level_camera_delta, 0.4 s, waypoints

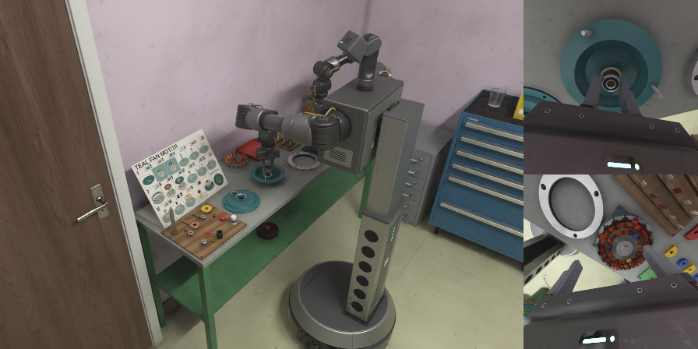R 308 938 1940, 0 100 0, -18 0 98, 110. L 29 1078 1687, 0 100 0, 96 0 27, 31. Base. Camera 1121, 0 55 84, 100 0 0

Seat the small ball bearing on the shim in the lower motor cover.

L501519500500500500495 B500500500
